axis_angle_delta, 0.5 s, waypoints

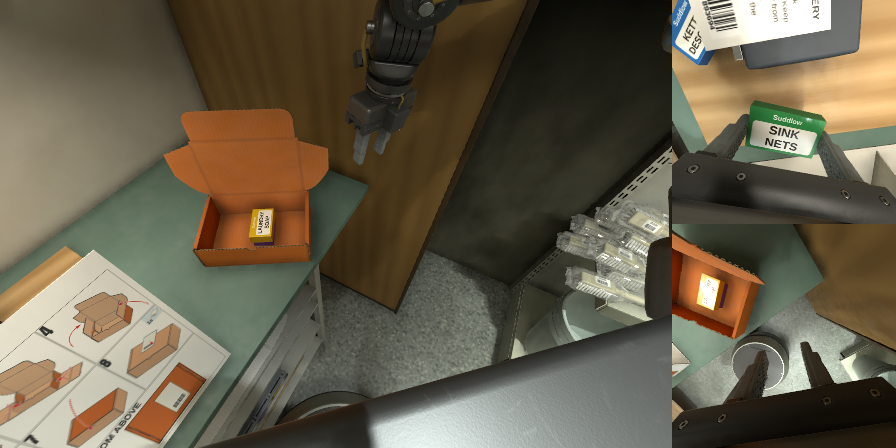R 542 -183 1028, 7 10 -99, 43 -90 -6, 43. L 317 549 863, 1 -1 -100, 43 -90 1, 85. Base. Camera 121 -17 1389, 59 -14 -80, -23 -97 0

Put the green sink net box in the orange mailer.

right position: 0.1 0.0 0.0
left position: 1.9 -1.5 3.6; rotation: 0.16 0.61 0.77 0.9; gripper: 7.4
base: 0.0 0.0 0.0
